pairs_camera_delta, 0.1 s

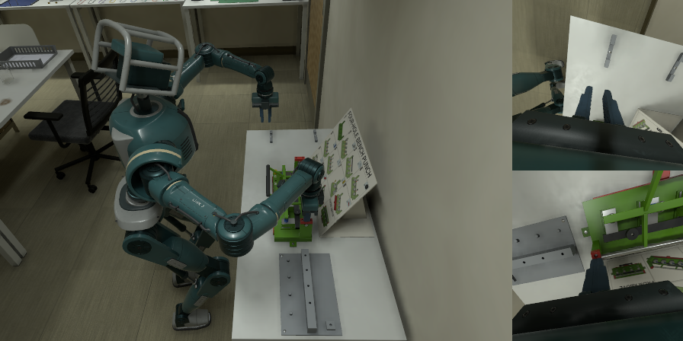R 166 153 1141, 4 74 68, 2 -68 74, 0. L 43 -225 1521, 4 74 67, 100 -1 -5, 20. Base. Camera 1007, -4 -74 -67

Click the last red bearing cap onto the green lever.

R: position x=+0 y=+4 z=+3 grip=+1 | L: position x=+0 y=+0 z=+0 | base forward=+0 left=+0 turn_left=+0.0
